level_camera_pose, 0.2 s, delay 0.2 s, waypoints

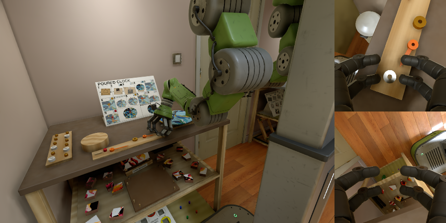R 508 286 1004, 0 100 0, 1 0 -100, 30, tips 18 -23 131, 18 23 131, -18 23 131, -18 -23 131. L -73 355 652, -36 85 -39, -73 0 68, 30, tips 18 23 131, 18 -23 130, -18 -23 130, -18 23 130. Base. Camera 1211, -2 34 94, 100 5 0
R627571501500600500501500400030t500500500i500500500m500500500r500500500 L482589413464585461427500568030t500500500i500500500m500500500r500500500 B500500500

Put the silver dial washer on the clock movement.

R627572501 L482590413464585461427500568018t500493500i500505500m500510501r500490501 B500499500
